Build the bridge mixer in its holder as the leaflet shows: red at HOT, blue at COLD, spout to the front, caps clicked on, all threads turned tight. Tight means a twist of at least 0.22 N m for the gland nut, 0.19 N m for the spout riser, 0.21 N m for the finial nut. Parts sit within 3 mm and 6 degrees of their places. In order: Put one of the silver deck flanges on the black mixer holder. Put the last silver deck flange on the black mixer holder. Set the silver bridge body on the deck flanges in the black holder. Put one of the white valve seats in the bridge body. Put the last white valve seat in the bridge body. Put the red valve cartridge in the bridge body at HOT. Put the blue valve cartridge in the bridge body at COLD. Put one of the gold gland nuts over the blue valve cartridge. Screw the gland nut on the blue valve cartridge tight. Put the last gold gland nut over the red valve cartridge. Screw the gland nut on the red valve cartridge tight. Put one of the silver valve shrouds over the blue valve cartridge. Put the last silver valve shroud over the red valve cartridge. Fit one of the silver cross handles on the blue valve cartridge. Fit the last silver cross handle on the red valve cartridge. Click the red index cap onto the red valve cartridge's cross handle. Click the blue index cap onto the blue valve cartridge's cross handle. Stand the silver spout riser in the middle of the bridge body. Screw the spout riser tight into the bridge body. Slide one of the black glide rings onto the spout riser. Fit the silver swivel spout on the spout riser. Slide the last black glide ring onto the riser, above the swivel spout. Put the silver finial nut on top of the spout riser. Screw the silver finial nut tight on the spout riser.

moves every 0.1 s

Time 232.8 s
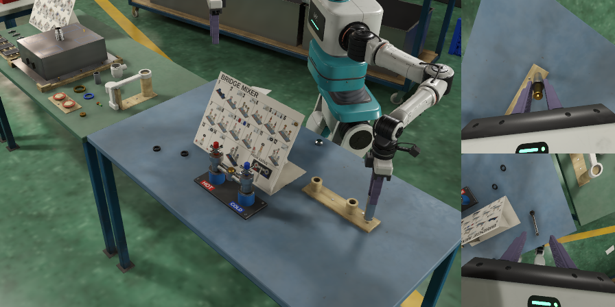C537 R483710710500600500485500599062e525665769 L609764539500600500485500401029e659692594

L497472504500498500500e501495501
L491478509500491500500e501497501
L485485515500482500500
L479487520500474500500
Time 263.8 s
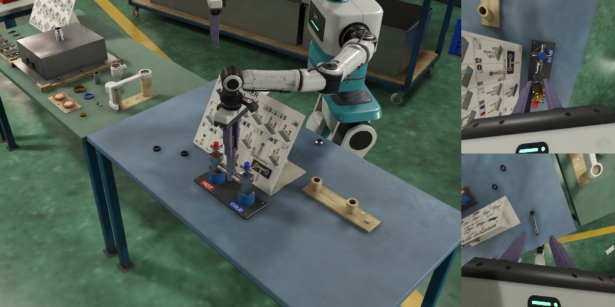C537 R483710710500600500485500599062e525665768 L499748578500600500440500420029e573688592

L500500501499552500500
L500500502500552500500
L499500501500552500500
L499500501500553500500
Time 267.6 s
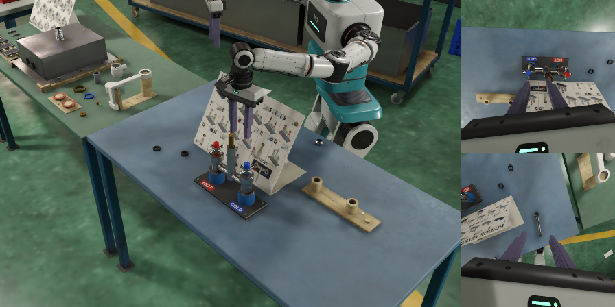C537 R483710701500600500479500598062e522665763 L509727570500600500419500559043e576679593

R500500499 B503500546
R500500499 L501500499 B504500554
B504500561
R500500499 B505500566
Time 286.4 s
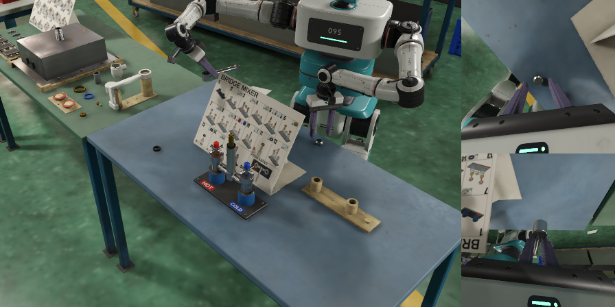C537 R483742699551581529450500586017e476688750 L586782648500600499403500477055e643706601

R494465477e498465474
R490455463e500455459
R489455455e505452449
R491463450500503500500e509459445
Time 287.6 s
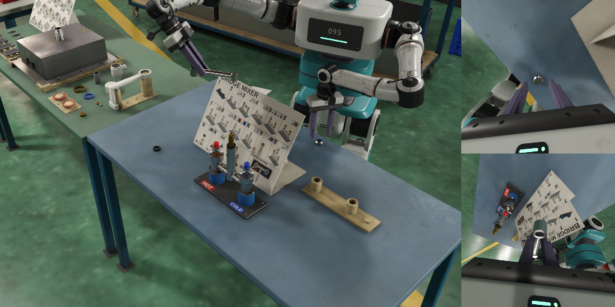C537 R477708635555581480535499594017e480665712 L586782648500600500403500477055e643706601

R505492447499536500500e499499507
R506493448499536499500
R506495448499536499500
R507496449499536499500e503494500
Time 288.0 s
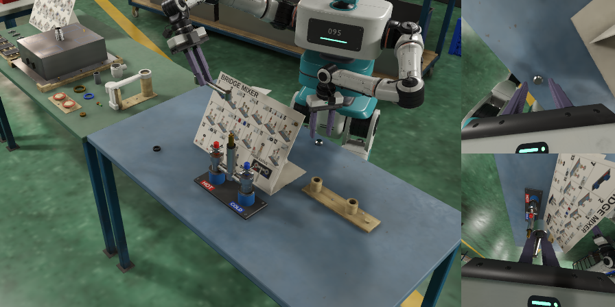C537 R480706612536582455579500562017e480662713 L586782648500600500403500477055e643707601

R509498452499535499500e504494496
R510501455499535500500e507491491
R510502457498535500500e511487485
R511503460498535500500e514487479
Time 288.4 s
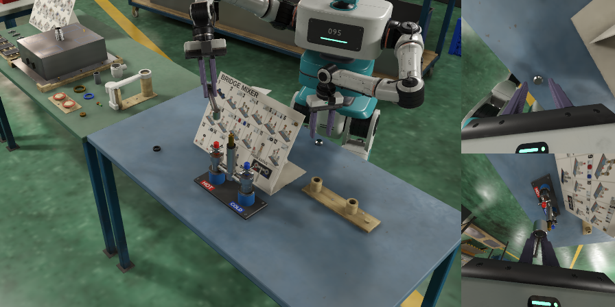C537 R483707593507582443599500513017e484658707 L586782648500600500403500477055e643707601

R511505464499535500500e517490472
R512508467498535500500e522491466
R511510470498535500500e526494462
R510511475498534500500e531496459
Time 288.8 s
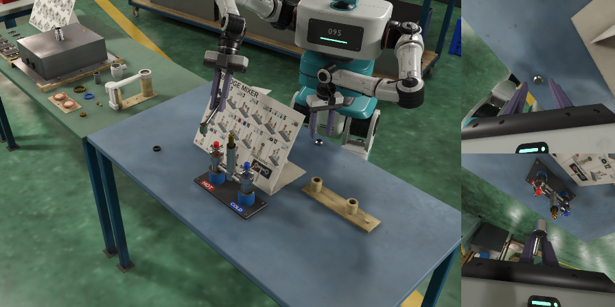C537 R488711579477582447592501460017e494653692 L586782648500600499403500477055e643707601

R509513480498533500500e531503458
R508516484499529500500e529509462
R507519486499521500500
R505520490499512500500
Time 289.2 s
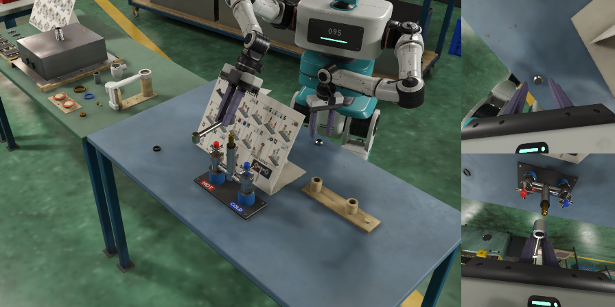C537 R491719572458581460570500429017e508656675 L586782648500600500403500477055e643706601

R503520494499505500500
R502515497e498510496
R501509500e495508499
R500504500e496505500
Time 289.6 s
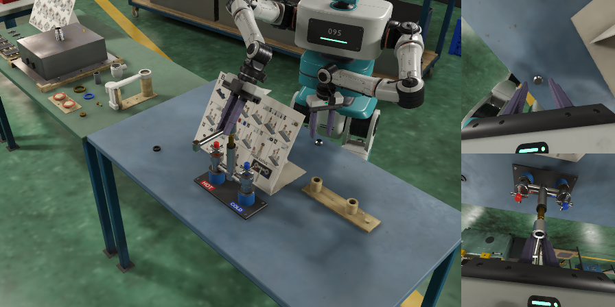C537 R492725571458581460568500427017e508661671 L586782648500600500403500477055e643707601

R500502500
R500500500499500501500
hold
hold
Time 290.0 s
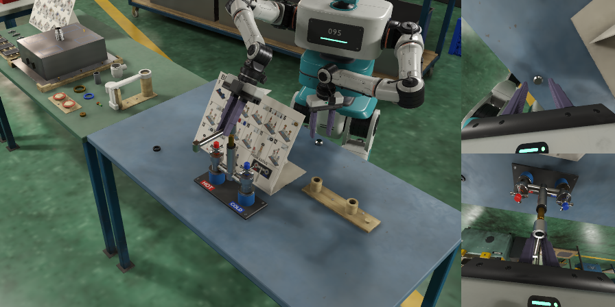C537 R492725571457581460568500427017e508661671 L586782648500600500403500477055e643707601

hold
R499500500500499500500
R499500499500498500500
hold
hold
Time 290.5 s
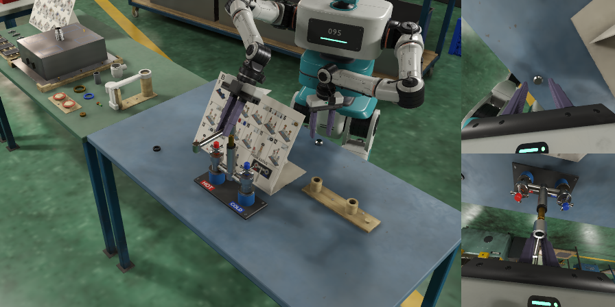C537 R492726571458581459570500428017e507661672 L586782648500600500403500477055e643707601

hold
R499499500
R499501500
R499505500
R500509500
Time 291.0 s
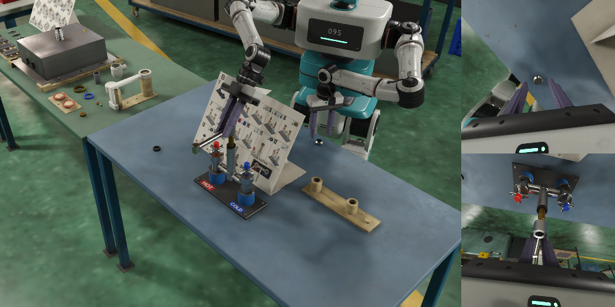C537 R491727571458581459569500428017e507662672 L586782648500600500403500477055e643707601

R500514500
R500518500
R500521500
R499520500
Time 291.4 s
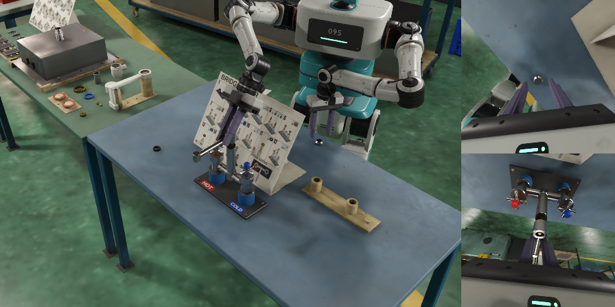C537 R491736571458581459569500428017e506665671 L586782648500600500403500477055e643707601

R500514500
R500508500
hold
hold
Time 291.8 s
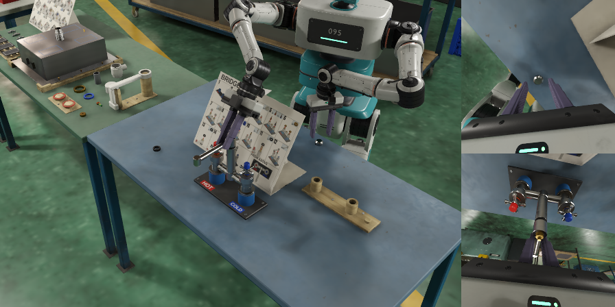C537 R492738571458581459569500428017e506667670 L586782648500600499403500477055e643707601

R499501499500500500514
R499499499
R499488500
R500475500
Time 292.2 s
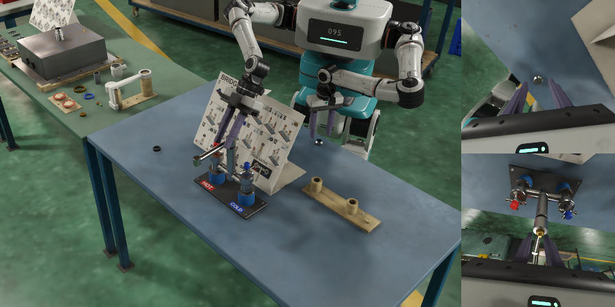C537 R491735571458581459569500428031e506666670 L586782648500600500403500477055e643707601

R499468503
R497469506501498500500
R497479510503490498500
R496492513506482495500
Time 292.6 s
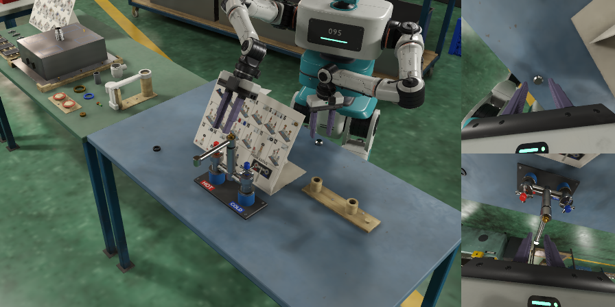C537 R490724574464583458577500436031e503661675 L586782648500600500403500477055e643707601

R493500518508476494500
R491504523509474494503
R489507527510473495500
R486509530511472496506
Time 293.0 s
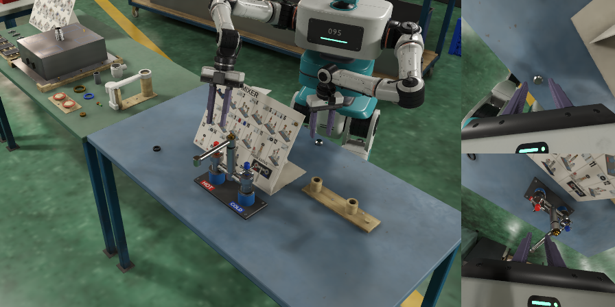C537 R486726585488591461596500470037e492665685 L586782648500600500403500477055e643707601

R482513533512472498500
R480516536512473499504
R477518537511473500500
R474520537511472501500
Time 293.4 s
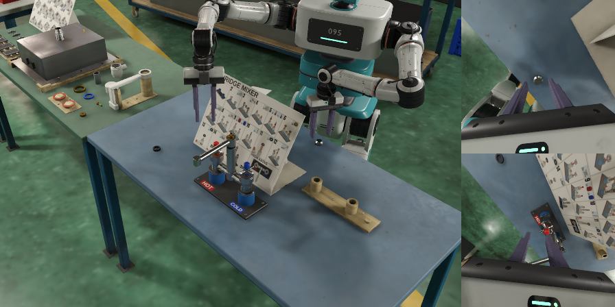C537 R476733601503597475599501512041e485671691 L586782648500600500403500477055e643707601

R472523538512472502500
R469524537512473503506
R467526536511473505500e497509501
R466527535510472506503e497508502
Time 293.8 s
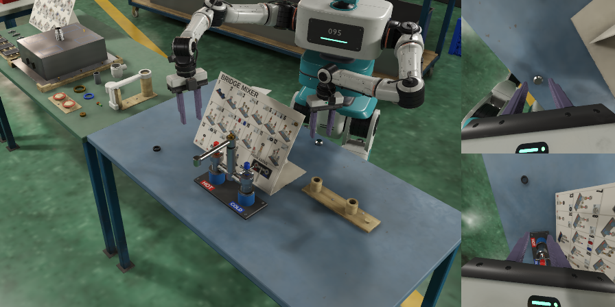C537 R463744617504600493586500552050e483676693 L586782648500600500403500477055e643707601

R464527533509472507500
R463528530509473508503
R464528528508473509500
R464528525507473510500
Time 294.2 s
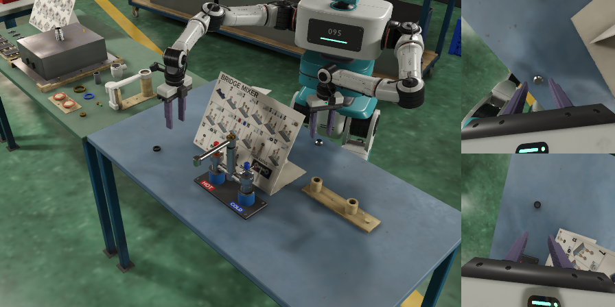C537 R447756630492600505557500582053e481681695 L586782648500600500403500477055e643707601

R465528522506473510500
R467528519505473510500
R470527515503473511500
R474525512502474511500
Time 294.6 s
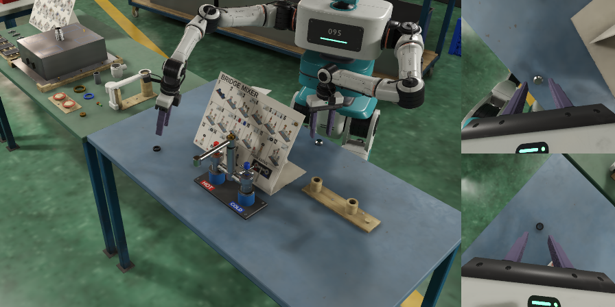C537 R433769638474596505519500598053e478685702 L586782648500600500403500477055e643707601

R478524509501476510500
R482523506500480508500
R488521505500488505500e497505506
R494518503
